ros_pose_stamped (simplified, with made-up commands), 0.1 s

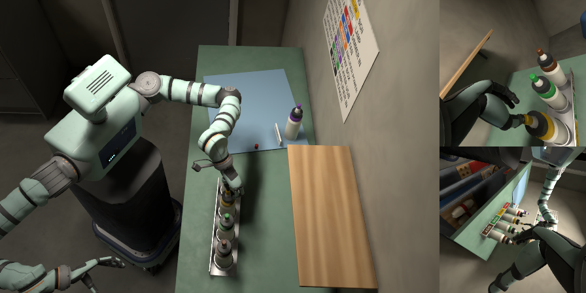R 403 -378 247, 84 9 -53, -10 99 0, 81, tips 13 -10 103, 18 89 104, 3 90 105. L 549 55 236, 0 0 -100, -98 20 0, 20, tips 12 -24 104, 20 -56 105, 5 -57 105. Base. Camera 792 -420 1306, -29 47 -83, 85 53 0
right_pose: {position: {x: 0.4032, y: -0.3777, z: 0.2474}, orientation: {x: -0.046, y: 0.873, z: 0.025, w: 0.485}}
right_gripper: {position: 0.0806}
right_thumb: {thumb_x: 0.0127, thumb_y: -0.0104, thumb_z: 0.1033}
right_index: {index_x: 0.0178, index_y: 0.0890, index_z: 0.1043}
right_middle: {middle_x: 0.0034, middle_y: 0.0897, middle_z: 0.1053}
left_pose: {position: {x: 0.5487, y: 0.0548, z: 0.2356}, orientation: {x: 0.633, y: -0.774, z: 0.000, w: 0.001}}
left_gripper: {position: 0.0202}
left_thumb: {thumb_x: 0.0124, thumb_y: -0.0237, thumb_z: 0.1043}
left_index: {index_x: 0.0204, index_y: -0.0562, index_z: 0.1051}
left_middle: {middle_x: 0.0053, middle_y: -0.0568, middle_z: 0.1052}
base: {forward: 0.0000, left: 0.0000, turn_left: 0.000}

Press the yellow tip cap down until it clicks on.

right_pose: {position: {x: 0.4052, y: -0.3777, z: 0.2471}, orientation: {x: -0.046, y: 0.873, z: 0.025, w: 0.484}}
right_thumb: {thumb_x: 0.0126, thumb_y: -0.0103, thumb_z: 0.1033}
right_middle: {middle_x: 0.0034, middle_y: 0.0896, middle_z: 0.1053}
left_pose: {position: {x: 0.5509, y: 0.0552, z: 0.2253}, orientation: {x: 0.633, y: -0.774, z: 0.001, w: -0.002}}
left_gripper: {position: 0.0238}
left_thumb: {thumb_x: 0.0135, thumb_y: -0.0200, thumb_z: 0.1059}
left_index: {index_x: 0.0204, index_y: -0.0562, index_z: 0.1052}
left_middle: {middle_x: 0.0053, middle_y: -0.0567, middle_z: 0.1053}
base: {forward: 0.0001, left: 0.0000, turn_left: 0.000}
